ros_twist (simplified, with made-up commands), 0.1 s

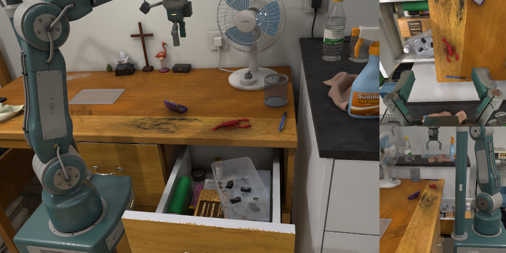R 304 321 1232, 0 0 -100, 0 100 0, 70. Camera 559 -594 1514, -23 82 -51, 97 21 -11

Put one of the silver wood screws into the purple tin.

twist: {linear: {x: 0.000, y: 0.001, z: -0.005}, angular: {x: 0.00, y: 0.00, z: 0.00}}
gripper: {position: 0.030}
